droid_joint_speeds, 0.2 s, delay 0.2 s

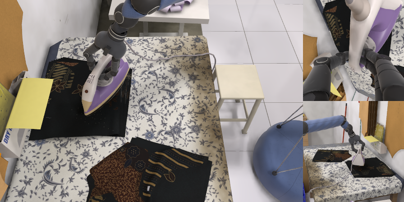R joints 113 8 -119 51 -59 17 -24, 1154 -56 196, 48 8 -87, -84 31 -44, 19, tips 0 -20 175, 15 17 178, -15 26 178. Torso joints 444. Camera 947 571 945, 0 -54 -84, -100 0 0

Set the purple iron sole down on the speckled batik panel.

[0.06, -0.06, 0.08, 0.29, 0.06, -0.04, 0.12, 0.98, 0.000, 0.000, 0.000, 0.000, 0.000, 0.000, 0.000, 0.000, 0.000, -0.002]
